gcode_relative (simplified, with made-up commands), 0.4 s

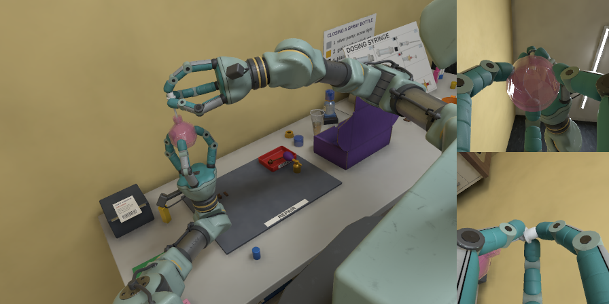R 535 13 436, 51 86 -5, 75 -42 51, 12, tips 0 -18 147, 11 6 146, -11 5 146. L 526 18 342, 9 3 100, -75 66 5, 43, tips 0 29 146, 26 -15 146, -25 -14 146. Base. Camera 20 278 668, 67 -48 -56, -65 -75 -14

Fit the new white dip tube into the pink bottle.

T1 G91 G1 X-2.1 Y-0.1 Z-19.3 A0.0 B0.0 C0.0 S0.5
T2 G91 G1 X0.0 Y0.0 Z0.0 A0.0 B0.0 C0.0 S27.8
